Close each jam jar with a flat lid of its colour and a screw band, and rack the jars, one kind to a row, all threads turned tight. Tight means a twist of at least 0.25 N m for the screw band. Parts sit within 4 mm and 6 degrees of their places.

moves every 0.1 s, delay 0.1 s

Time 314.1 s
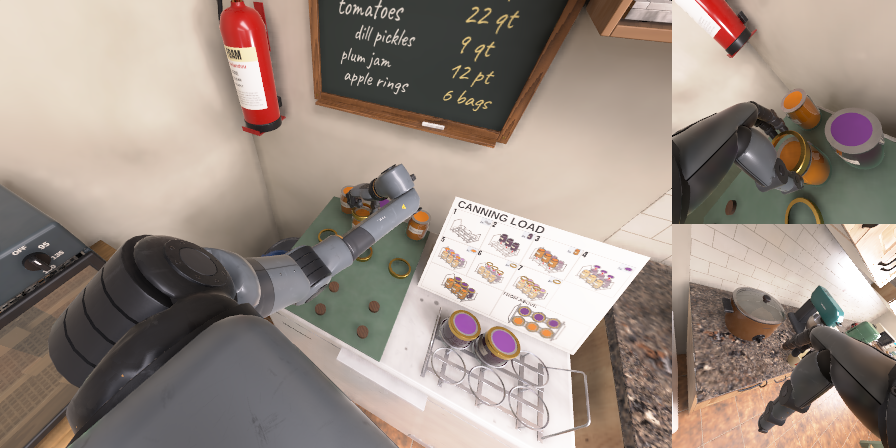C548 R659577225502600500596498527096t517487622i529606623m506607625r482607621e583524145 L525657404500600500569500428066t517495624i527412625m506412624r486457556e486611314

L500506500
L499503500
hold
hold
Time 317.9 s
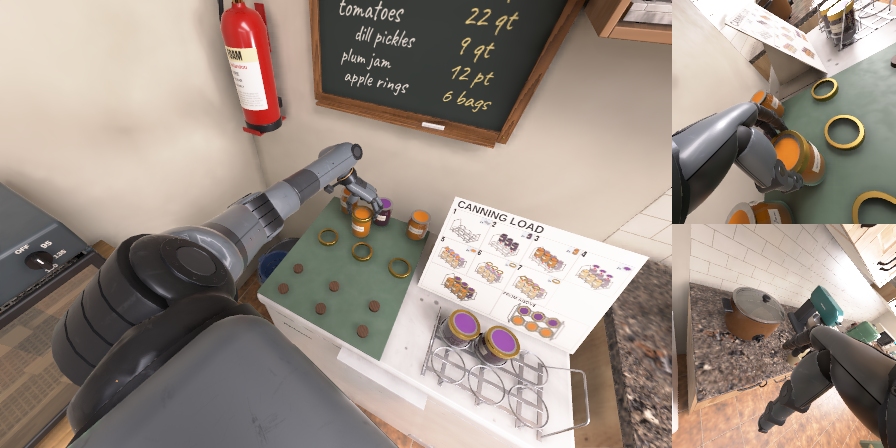C548 R659578225502600501596498527096t517487622i529606623m506607625r482607621e583524146 L525659404500600501402500518065t516494623i527413625m506412624r486457556e462594334

L499494500500488501500
L500494500501476500500
L500494499501467500500
L501495498501461500500
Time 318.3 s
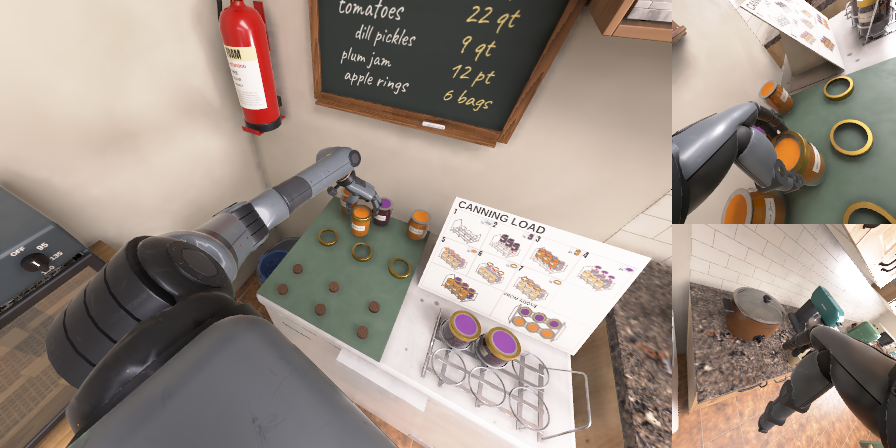C549 R659577225502600500596498527096t517487622i529606623m506607625r482607621e583524145 L524658403499600500401499486065t516494623i527413625m506412624r486457556e452599328

L502497498501458500500
L503498499501458499500e492522477
L503498500501459499500
L502498500502458500500
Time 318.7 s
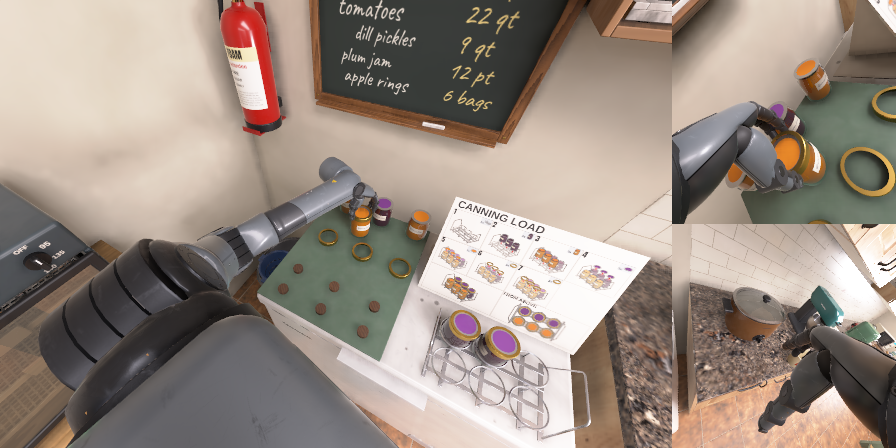C548 R659577225502600500596498527096t517487622i529606623m506607625r482607621e583524145 L524657403500600499429499430065t516494623i527413625m506412624r486457556e448608319

L502498500502458501500
L502497499501458501500
L502497500501458500500
L501497500502458501500
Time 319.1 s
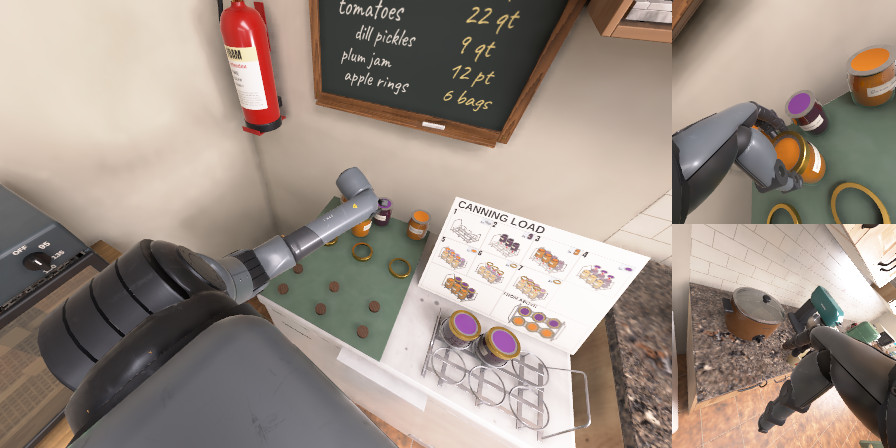C548 R659577225502600500596498527096t517487622i529606623m506607625r482607621e583524145 L525657404501600499484499401065t516494623i527413625m506412624r486457556e459615313

L501498500501459501500
L501497501501458501500
L501497500501458501500
L501497500501458502500
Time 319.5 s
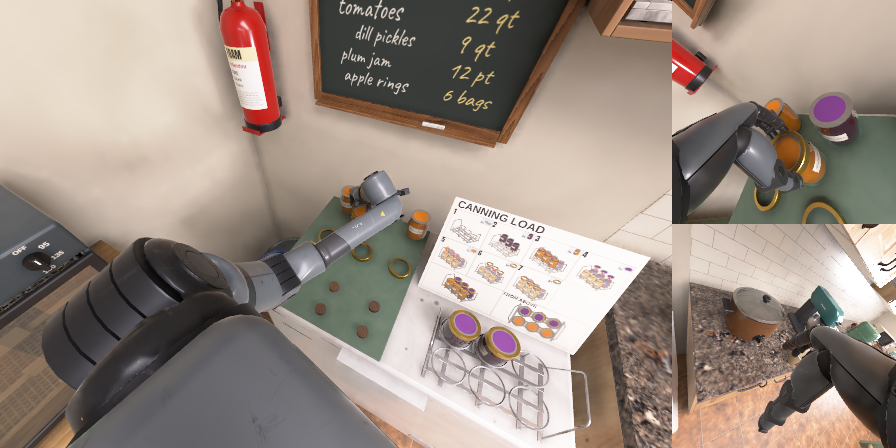C548 R659577225502600500596498527096t517487622i529606623m506607625r482607621e583524145 L525657404501600500545500411065t516494623i527413625m506412624r486457556e475615313

L501497500501458502500
L501497500500459501500
L500498500500460501500
L500500500500464501500
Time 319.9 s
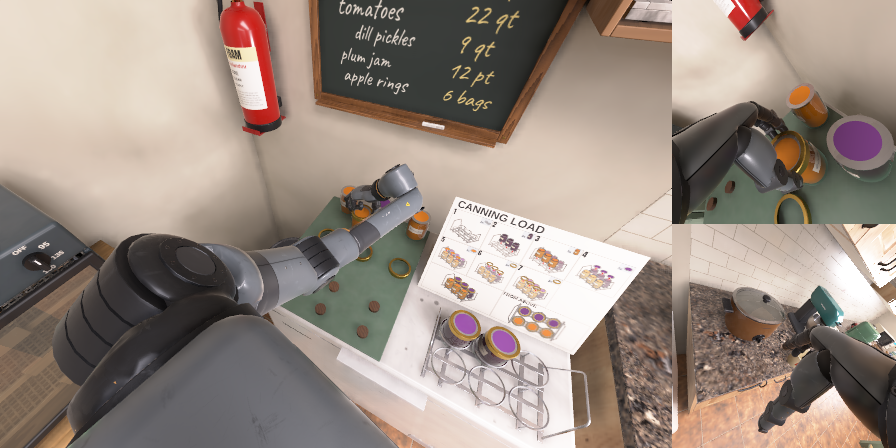C548 R659577225502600500596498527096t517487622i529606623m506607625r482607621e582524145 L524658404500600500589500454065t516494623i527413625m506412624r486457556e494603319

L500505499500478501500
L500508498500495500500
L500506498500512500500
L500506497499524500500
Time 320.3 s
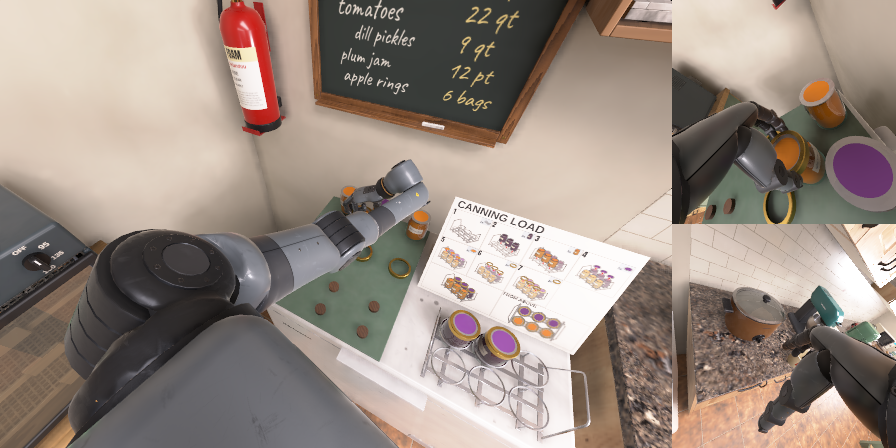C548 R659578225502600500596498527096t517487622i529606623m506607625r482607621e583524145 L525660405500600501594500465065t516494623i527413625m506412624r486457556e499598321

L499506498499534500500e461537484
L499507498499540500500e454535484
L499507497499543501500
L499507497499543501500
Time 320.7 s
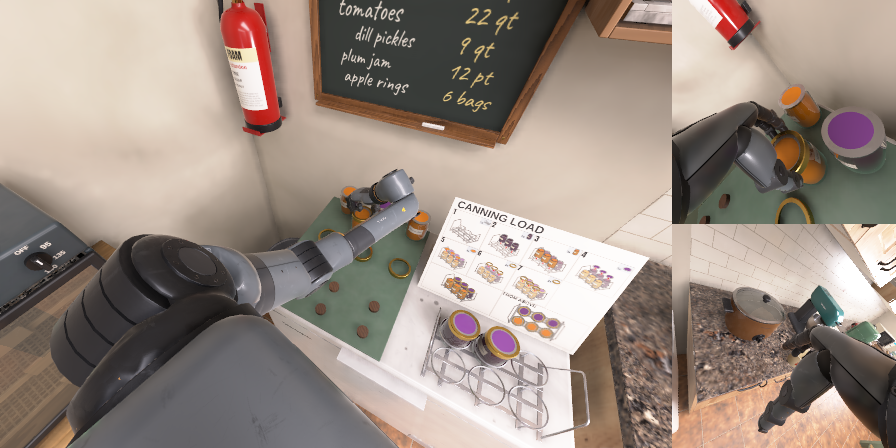C548 R659578225502600501596498527096t517487622i529606623m506607625r482607621e583524146 L525660405500600501562501421065t517494623i527413625m506412624r486457556e482612315

L499507497499543501500
L499507497498543500500
L499508497498543500500
L498508498499543500500e460500501
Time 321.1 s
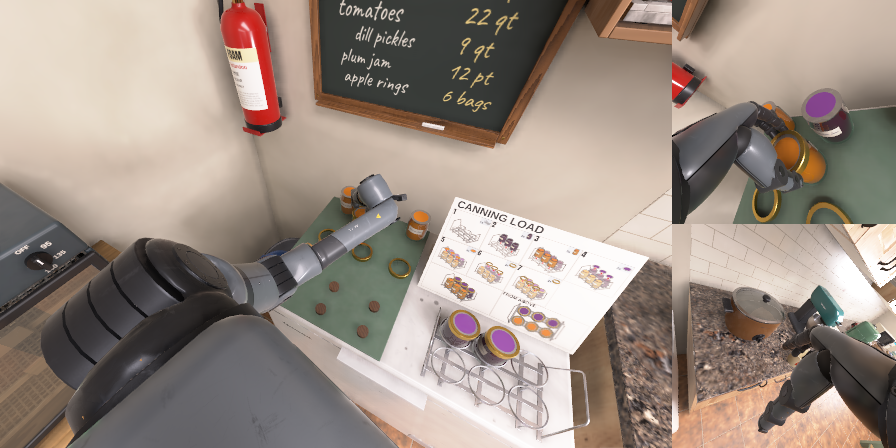C548 R659578225502600501596498527096t517487622i529606623m506607625r482607621e583524146 L525660405500600501495501400065t516494623i527413625m506412624r486457556e466616312

L498508497499542500500e462494506
L498508498499542500500
L497508498499543501500
L497509498498543501500
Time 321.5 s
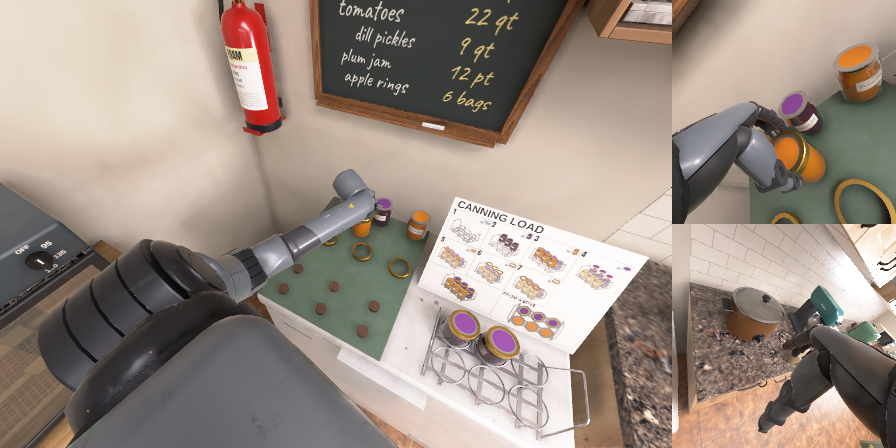C548 R659578225502600501596498527096t517487622i529606623m506607625r482607621e583524146 L525660404500600501443501418065t516494623i527413625m506412624r486457556e452611317

L497509499498543500500
L497509499498543500500
L497509499498543501500
L497509499498542501500
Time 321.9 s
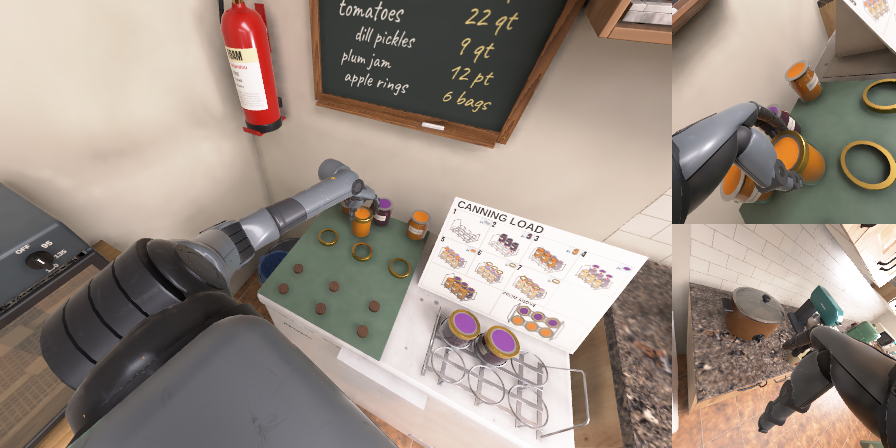C548 R659578225502600501596498527096t517487622i529606623m506607625r482607621e583524146 L525660405500600501406500467065t517494623i527413625m506412624r486457556e450601328

L497509499498541501500
L497509499498537501500
L498508499499523501500
L498508498499509501500
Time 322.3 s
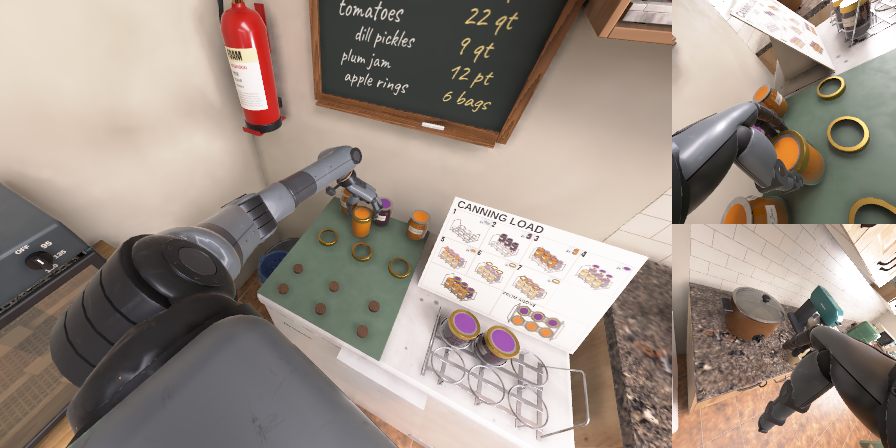C548 R659578225502600501596498527096t517487622i529606623m506607625r482607621e582524146 L525660404500600501401500515065t517494623i527413625m506412624r486457556e461594335

hold
hold
L498501499
L498495499500499501500
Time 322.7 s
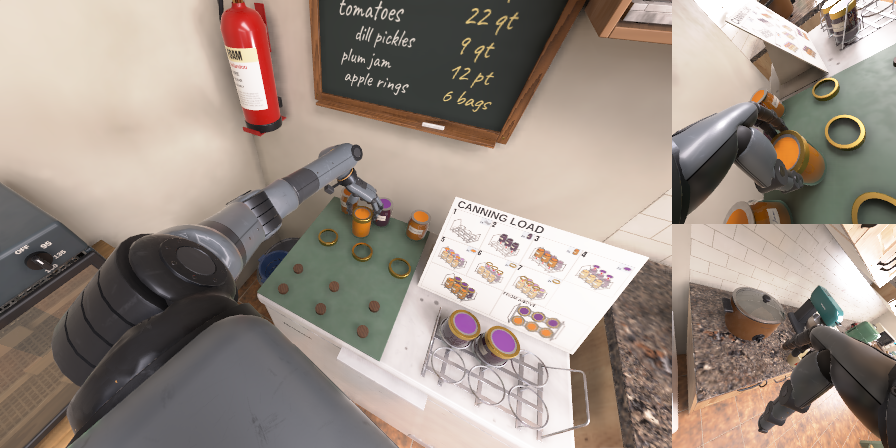C548 R659578225502600500596498527096t517487622i529606623m506607625r482607621e583524145 L524659404500600500401500516065t517494623i527413625m506412624r486457556e461593335

L499493499500489501500
L500493499501477500500
L500495498501467500500
L500496497501461500500
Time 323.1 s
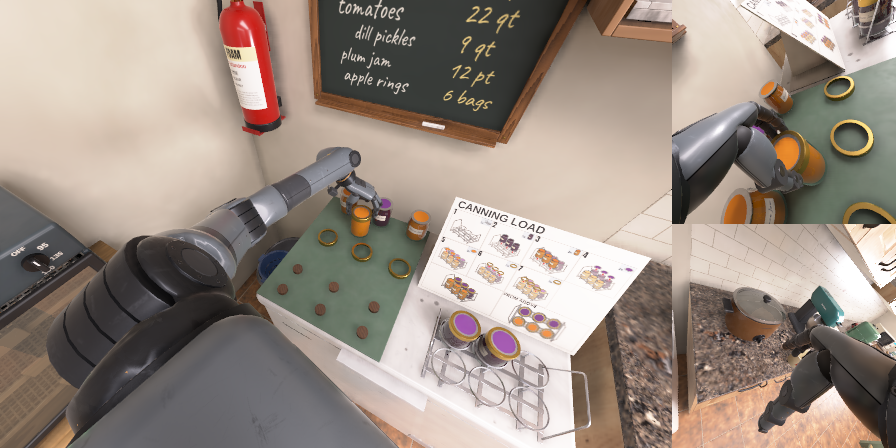C548 R659577225502600500596498527096t517487622i529606623m506607625r482607621e583524145 L524658403499600500401499485065t517494623i527413625m506412624r486457556e451597330

L502497497501459500500e480519478
L503498499502459499500
L503498500502458499500t504465495i499517499m499517498
L502498499501458500500
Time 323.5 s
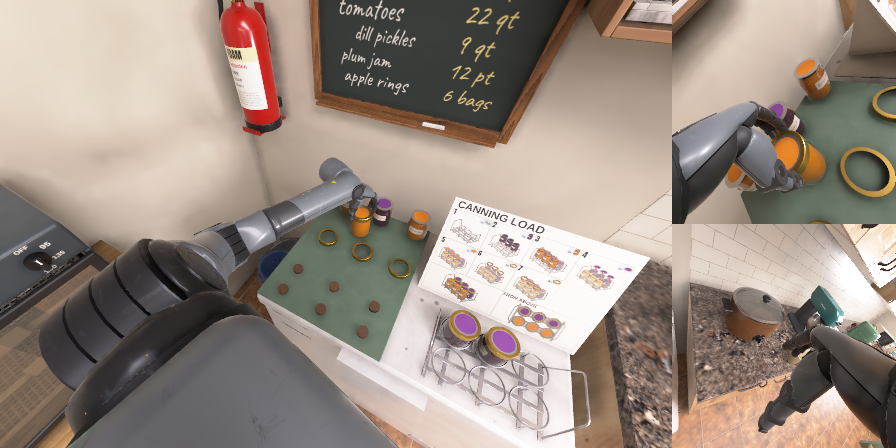C548 R659578225502600500596498527096t517487622i529606623m506607625r482607621e583524145 L524658403500600500429499430065t517494623i527413625m506412624r486457556e446606321

L502498499501458500500
L502497499502458501500
L502497500502459501500
L502498500501459501500
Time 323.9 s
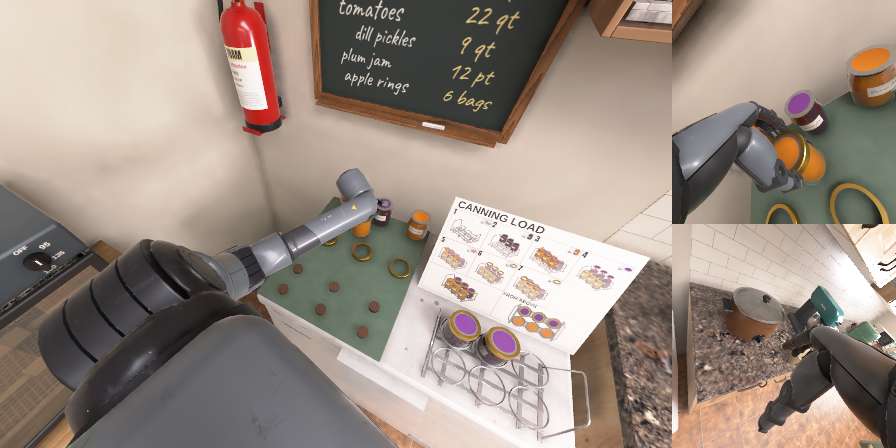C548 R659578225502600500596498527096t517487622i529606623m506607625r482607621e583524145 L525658403500600500484500401065t517494624i527413625m506412625r486457556e457614315

L502498500501458501500
L502497500501458501500
L501497500501459501500
L500497500501458501500
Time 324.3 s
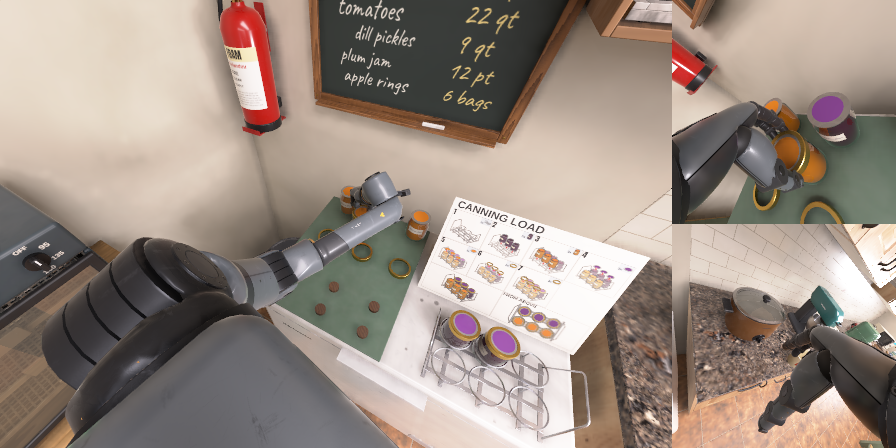C548 R659578225502600500596498527096t517487622i529606623m506607625r482607621e583524145 L525658404501600500546500411065t517494624i527413625m506412625r486457556e474614314

L501497500501458501500
L501497500500459501500
L500499500500460501500
L500501500500464501500
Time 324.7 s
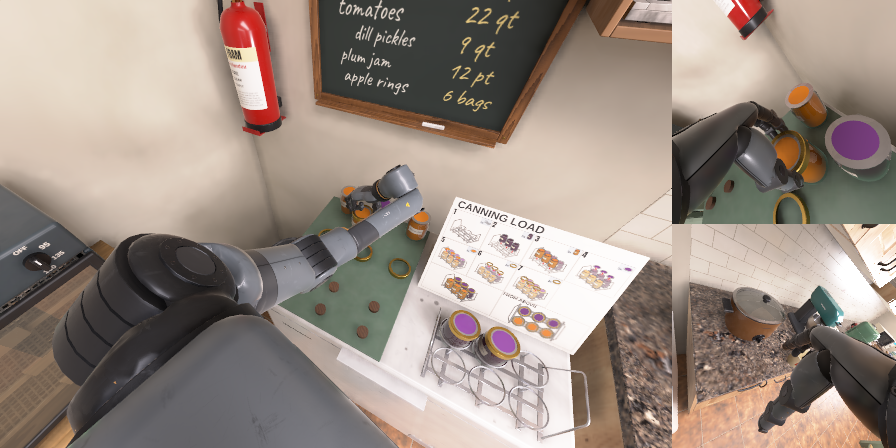C548 R659578225502600500596498527096t517487622i529606623m506607625r482607621e583524145 L525658404501600500589500455065t517494624i527413625m506412625r486457556e493603319

L500505499500479501500
L500508498500495501500
L499507498500511501500
L499506497499524500500
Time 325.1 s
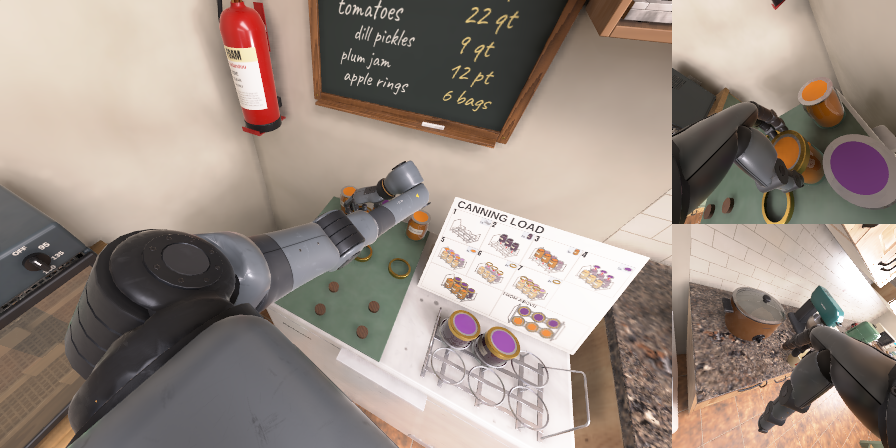C548 R659578225502600500596498527096t517487622i529606623m506607625r482607621e582524145 L525660405500600501594501466065t518493624i527412625m506412625r486457556e499598322

L499507497498533500500e458538486
L499507497499539501500
L499507496499541501500t501465494i499518499m499517497
L499507496498541500500
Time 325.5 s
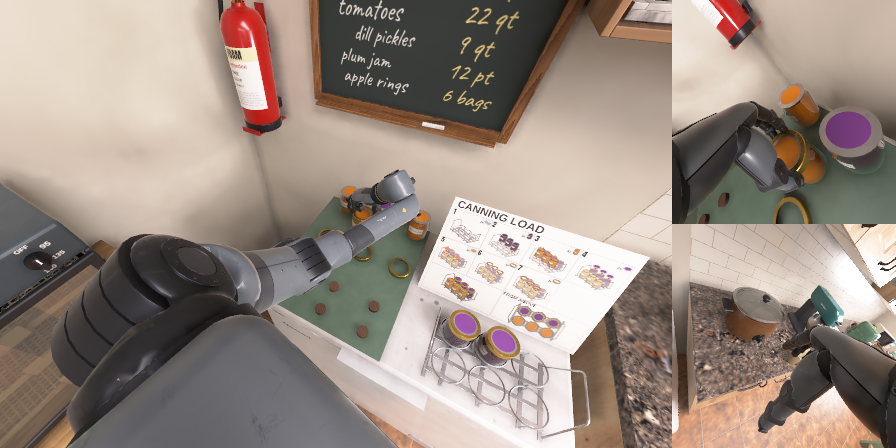C548 R659578225502600500596498527096t517487622i529606623m506607625r482607621e583524145 L526660405500600501563501422065t518493624i527412625m506412625r486457556e481611316

L498508496498542500500
L498508496499542501500
L497508497499542501500e458504497
L497508497498541500500e460498501
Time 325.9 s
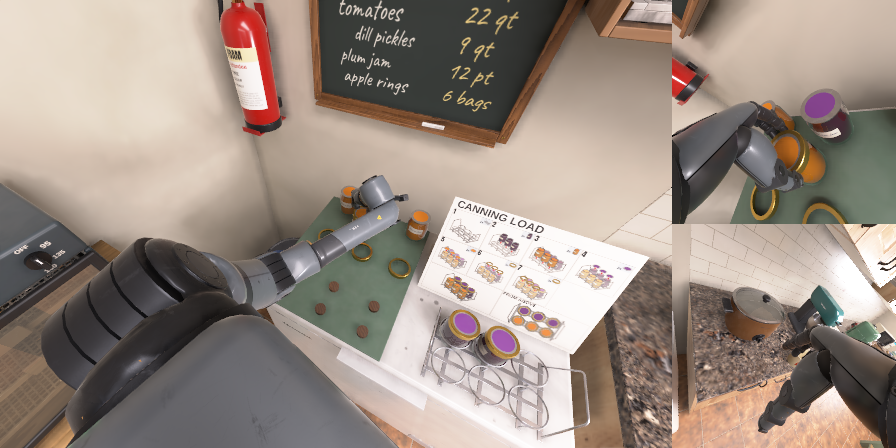C548 R659578225502600501596498527096t517487622i529606623m506607625r482607621e583524146 L526660404500600501506501400065t517493623i527412625m506412624r486457556e464615314

L497508497498541500500e463494504
L497508498499542500500
L496508498499542500500
L496509498498541501500
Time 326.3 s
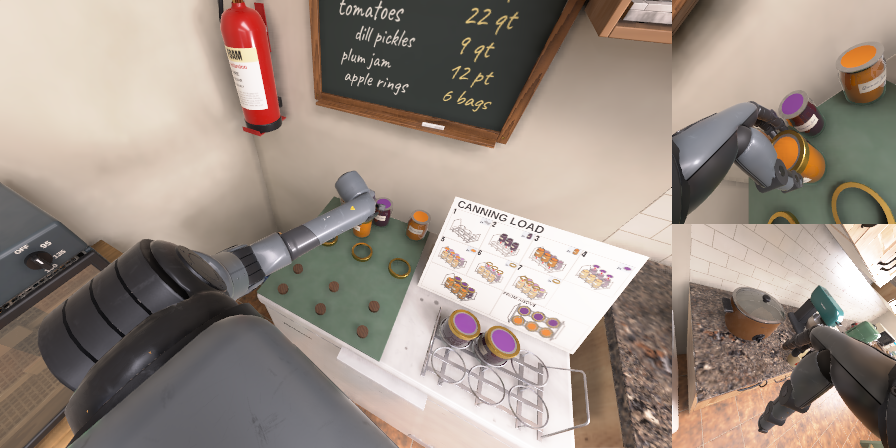C548 R659578225502600501596498527096t517487622i529606623m506607625r482607621e583524146 L526660404500600501448501415065t517493623i527412625m506412624r486457556e450610318

L496509499498542501500
L496509499498541501500
L495509499498540501500
L496509499498536501500
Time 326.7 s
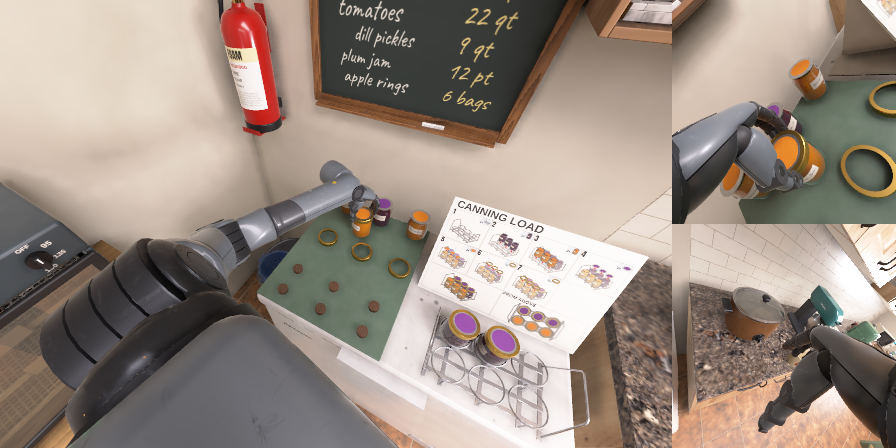C548 R659578225502600501596498527096t517487622i529606623m506607625r482607621e583524146 L525660404500600502409500460065t517493623i527412625m506412624r486457556e447600328

L497508499498523500500
L497508499
hold
hold
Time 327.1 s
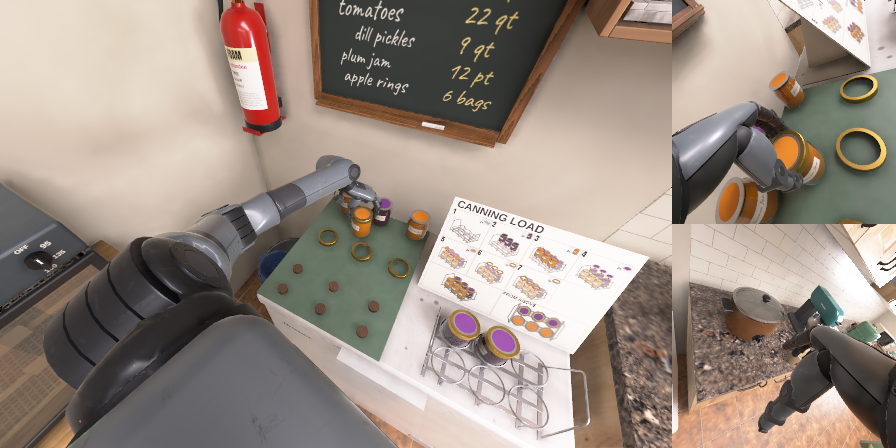C548 R659578225502600501596498527096t517487622i529606623m506607625r482607621e583524146 L525660404501600501402501478065t517493623i527412625m506412624r486457556e450598330

L498503499t501482499i500509500m500509499
L498499499t500501500i500501500m500501500
L498498499i500499500m500499500
Lt500501500i500499500m500499500
Lt500501500i500498500m500498500
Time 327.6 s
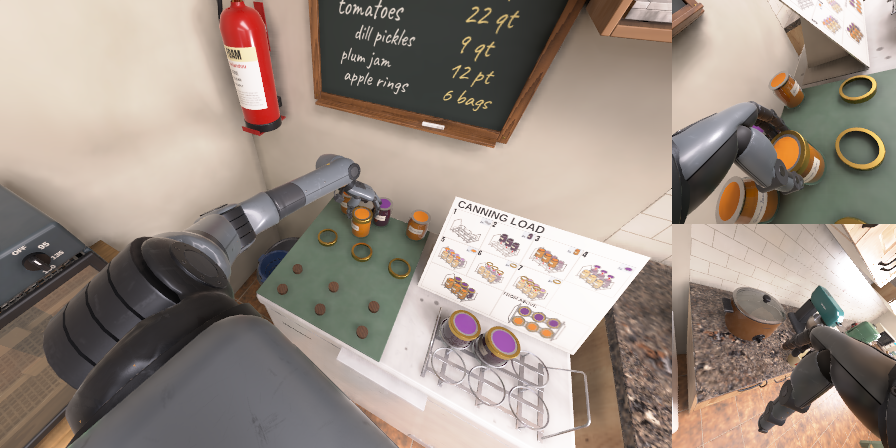C548 R659577225502600500596498527096t517487622i529606623m506607625r482607621e583524145 L525659403500600500402500478069t517496623i527411625m506410624r486457556e449597329

L499498499t500502500i500498500m500498500
L500495499t500507500i501494500m500494500r500501504
L501493500t500505500i501494500m500494500r500501505
L502491502t500503500i500497500m500497500r500501505
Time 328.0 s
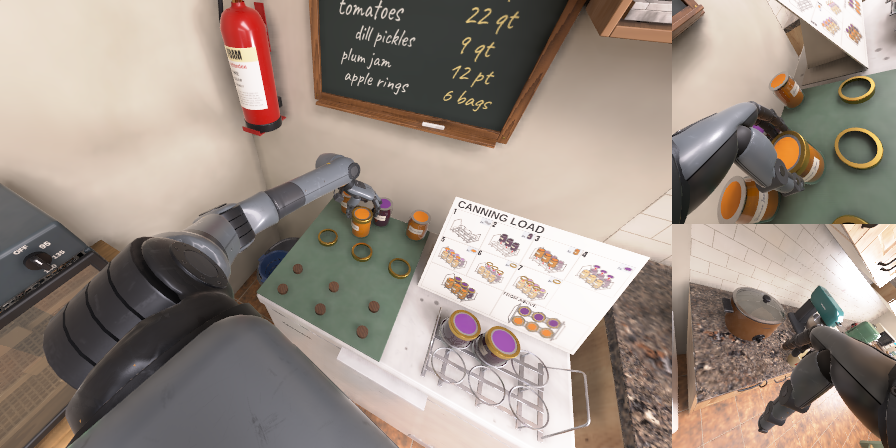C548 R659577225502600500596498527096t517487622i529606623m506607625r482607621e583524145 L525658403500600500402500479078t517500624i528406625m506405624r487458558e448597330

L503491502500497500500t500496500i500504500m500504500r500501507
L502495501500483500500t500490500i499510500m500511500r500501506
L501499500500469500500t500488500i499512500m500512500
L501499499501462500500t500489500i499512500m500512500
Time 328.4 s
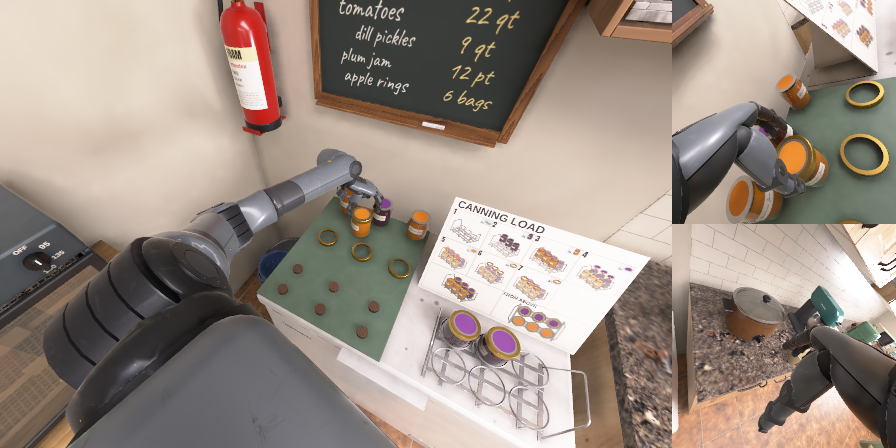C548 R659578225502600500596498527096t517487622i529606623m506607625r482607621e583524145 L525655404499600500408499462068t517495624i527411625m506410624r487460566e445598328

L501499499501461500500t500496500i500502500m500502500
L501500499501461500500t501486499i500506500m500506499r500500498e509523481
L502501499501461500500t500498500i500502500m500503500r500501500
L502501500501460501500t500493500i500506500m500505500r500500499
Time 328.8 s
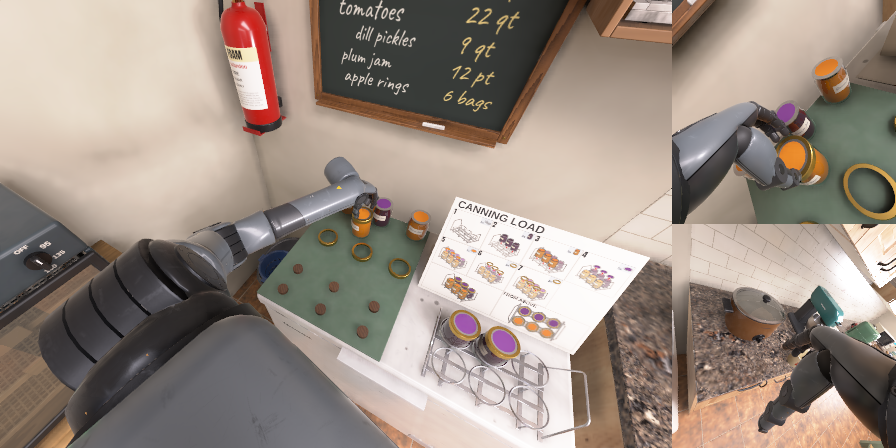C548 R659577225502600500596498527096t517487622i529606623m506607625r482607621e583524145 L525655404500600499444499417048t517483623i527419625m506419624r487460566e448607320

L501500500501460501500t500504500i500501500m500501501r500500501
L501500500501460501500t500503500
L501501500501463501500m500499500
L501505499501477501500i500499500
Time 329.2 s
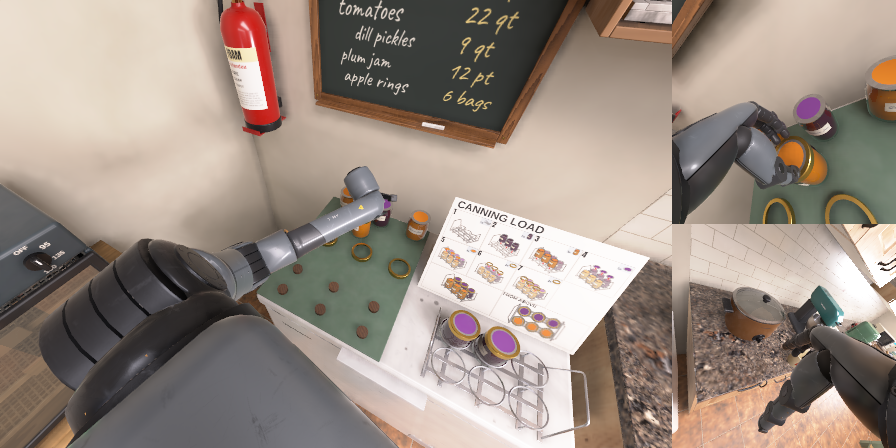C548 R659578225502600500596498527096t517487622i529606623m506607625r482607621e583524145 L526655404500600500500500400047t517485623i526421625m506421625r487460567e461613317

L500509499
L499511500
L499514500
L499518499
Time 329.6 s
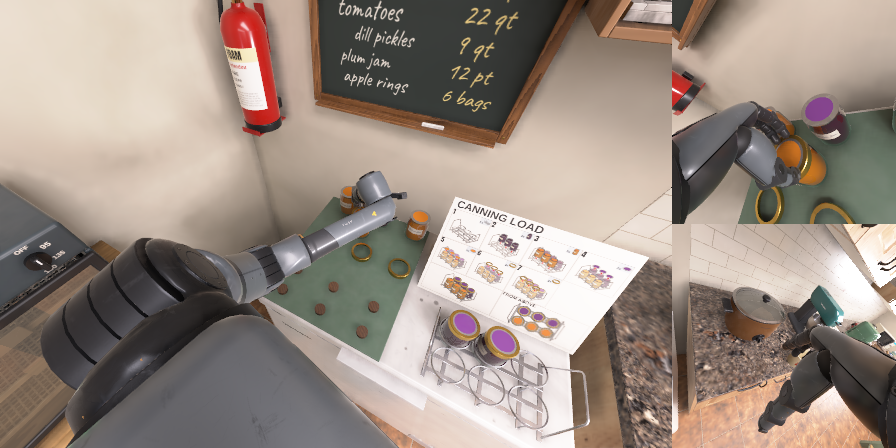C548 R659578225502600501596498527096t517487622i529606623m506607625r482607621e583524146 L526657405500600502514502401048t517486623i526422624m506421624r487460567e463613318

L499521499498501501500i500498500
L499521500497507501500
L499521500496513501500i500498501
L498521500496518501500i500497501m500498501e483499501
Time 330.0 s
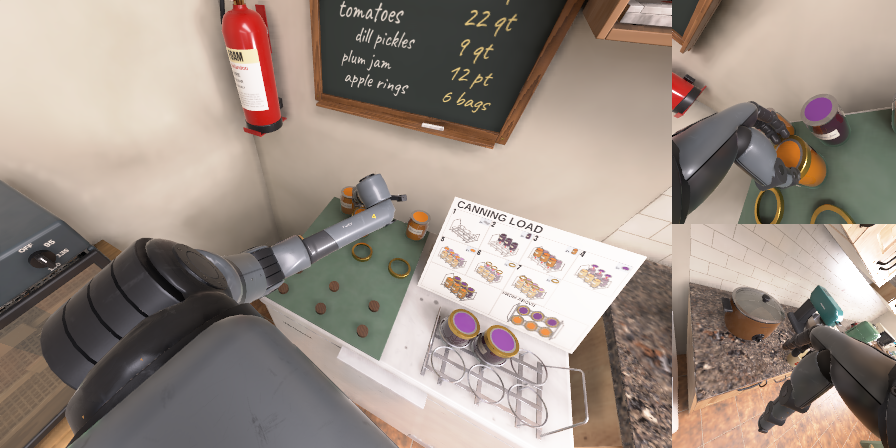C548 R659578225502600501596497527096t517487622i529606623m506607625r482607621e583524147 L526657406500600503507503400048t517486623i526422624m506421624r487460567e461613318

L498521500496521501500m500498502e481497502
L498521499496522501500t499500501
L499521499496520501500i500497501m500497502
L499521498496513501500i500497501
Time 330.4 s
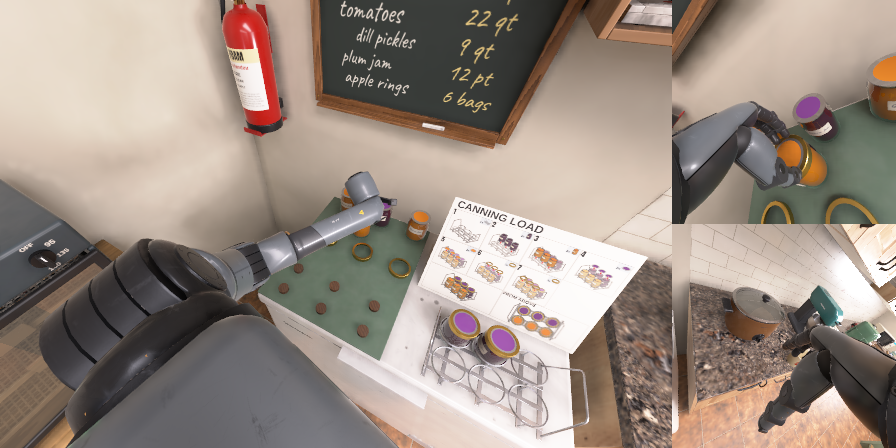C548 R659578225502600501596497527096t517487622i529606623m506607625r482607621e583524147 L526657406501600504478504402048t519485624i526421624m506421624r487460567e454611319

L500521498t496501500
L499521498i500501500
Lt495501500i500502499
L499520498m500497503
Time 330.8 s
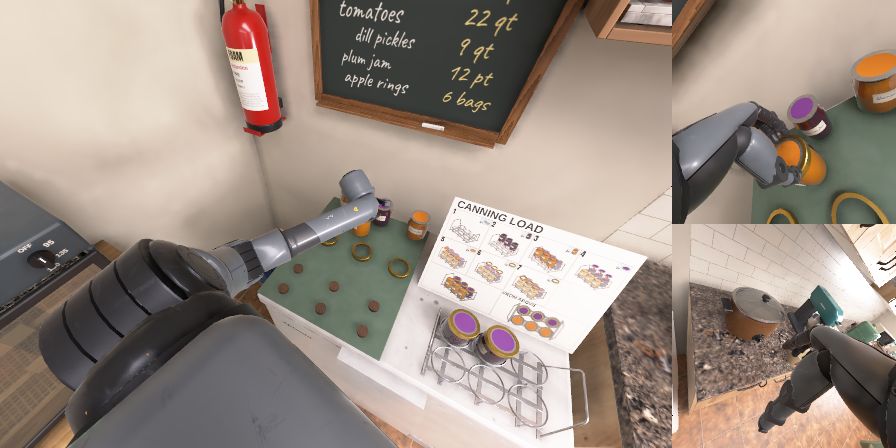C548 R659578225502600501596497527096t517487622i529606623m506607625r482607621e583524147 L526657406501600503472503404049t519485624i527419625m506421624r487460567e453611320

L499514498t495502500
L499507499t495502500
L500500499t496502500
L500495499t500504500i500497500m500494502
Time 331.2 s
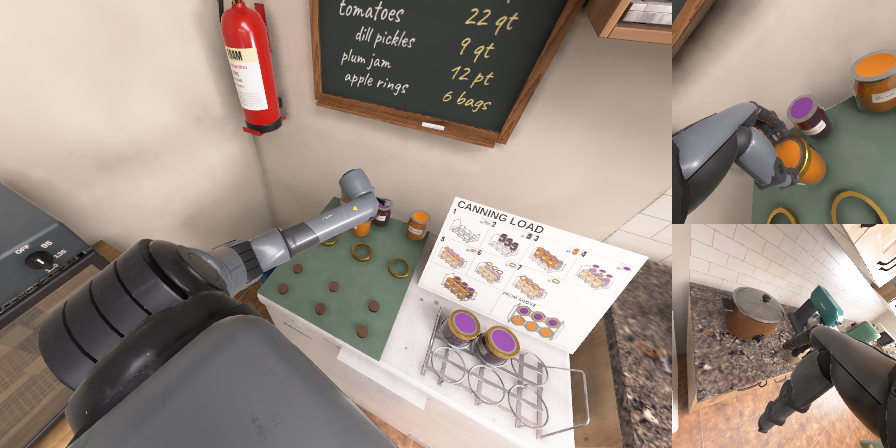C548 R659578225502600500596498527096t517487622i529606623m506607625r482607621e583524145 L526656404500600502472502404050t514487624i527420624m506420625r487460567e452610318

L500495500498499501500t502508500i501492501m500487501
L500496500499496500500t503513500i501487501m500485499
L500498499500495500500t502512500i501488500m500490498
L500500499500495500500m500496498
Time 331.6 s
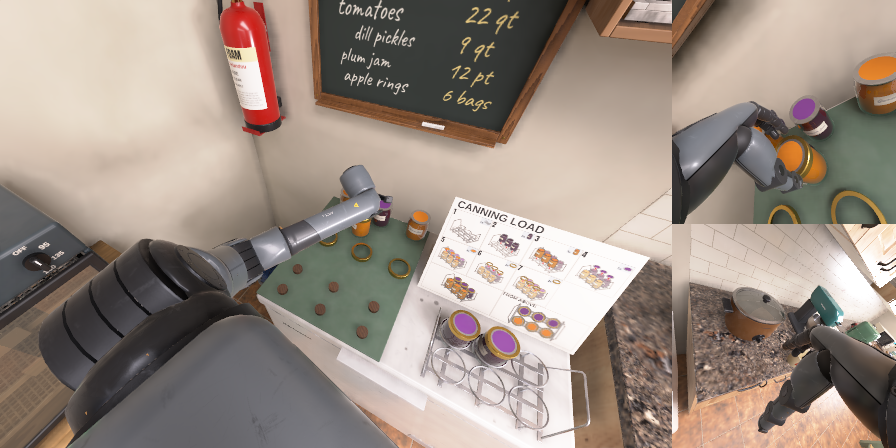C548 R659577225502600500596498527096t517487622i529606623m506607625r482607621e583524145 L526655404500600500476500403075t516498624i528408625m506405626r487460567e453610318

L500501500500495500500
L500501501500495500500
hold
hold
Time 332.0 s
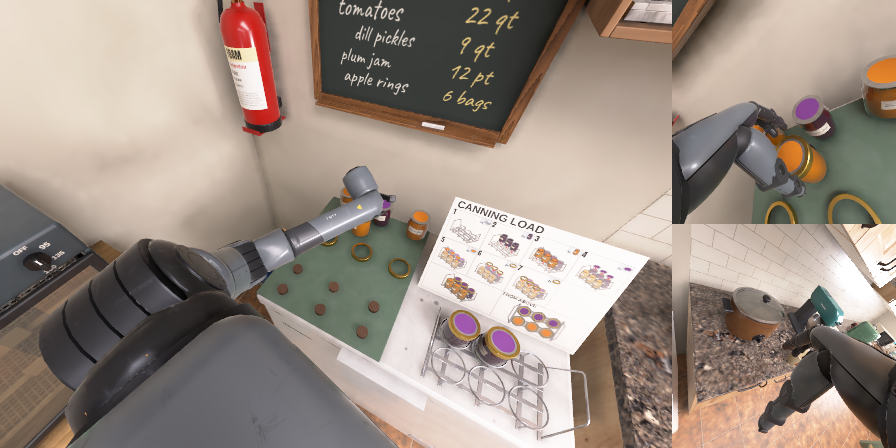C548 R659578225502600500596498527096t517487622i529606623m506607625r482607621e583524145 L526655404500600500482500402080t516502624i528405625m506405624r487460567e454611318

hold
hold
hold
L500501499
hold
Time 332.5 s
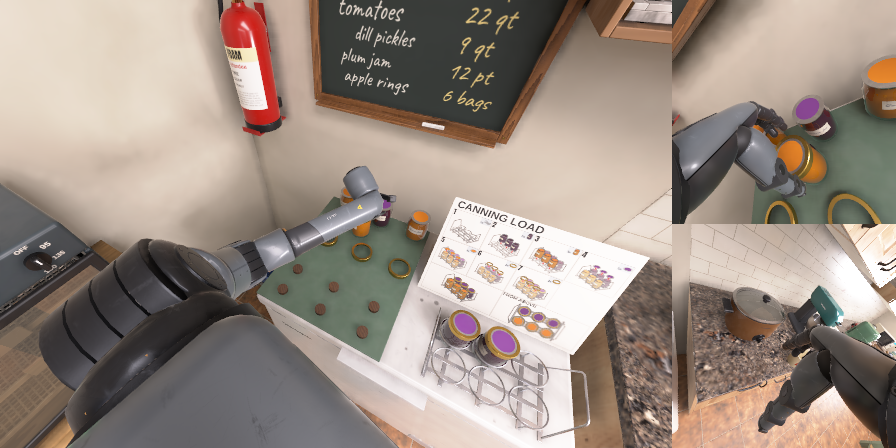C548 R659578225502600500596498527096t517487622i529606623m506607625r482607621e583524145 L526655404500600500482500402080t516502624i528405625m506405624r487460567e454611318

hold
hold
L499503502
L498506504500499500500
L498509503
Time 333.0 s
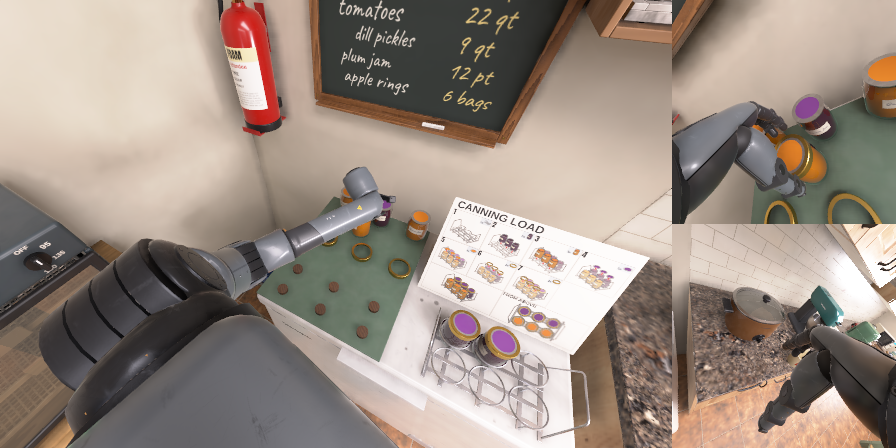C548 R659578225502600500596498527096t517487622i529606623m506607625r482607621e583524145 L525656405500600500483500401080t516502624i528405625m506405624r487460567e455611318

L500510501
L500510500
L500508500t500498500i500503500m500503500
Lt500496500i499505500m500505500
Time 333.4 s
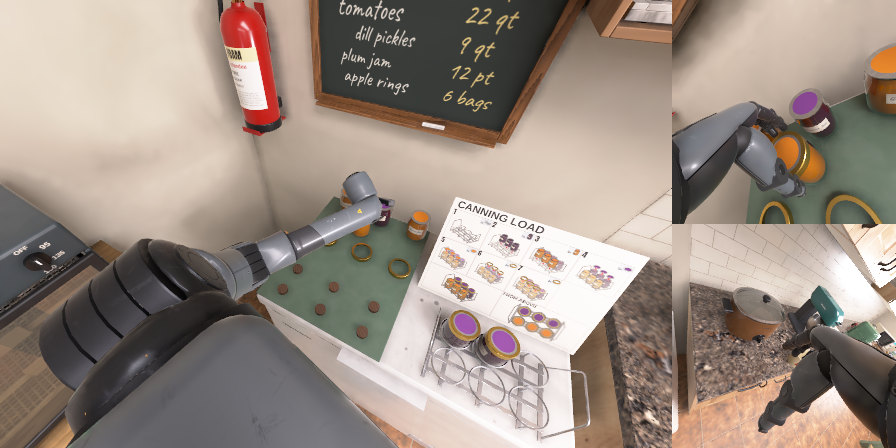C548 R659578225502600500596498527096t517487622i529606623m506607625r482607621e583524145 L525660405500600500483500401080t516502624i528406625m506405624r487460567e455612317

Li499505500m500505500
Lt500496500i499505500m500505500
Lt500496500i499505500m500505500
Li499505500m500505500
Lt500501500i500501500m500501500
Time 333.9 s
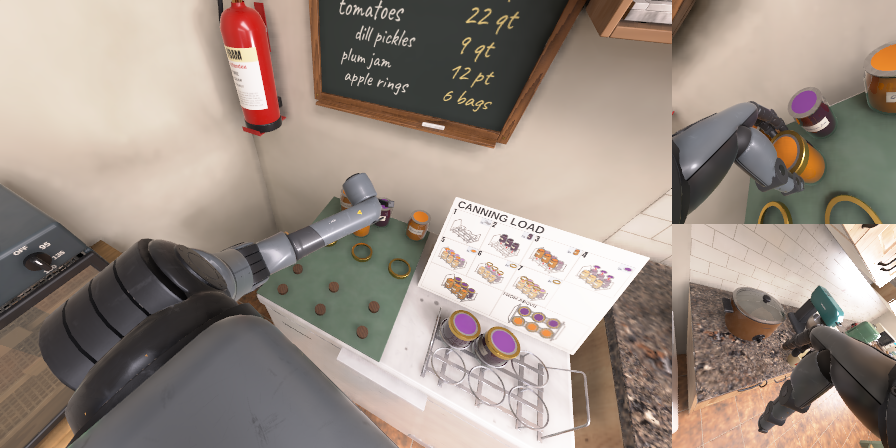C548 R659578225502600500596498527096t517487622i529606623m506607625r482607621e583524145 L525661405500600500483500401069t516497624i527412625m506411625r487460567e455612317

Lt501488500i500506500m500505499r500500499
Lt501474499i499512500m500511499r500500497
Lt502465496i499517499m500516497
Lr500500497
Lt502466495i499518499m500518497r500500497
Lr500500497
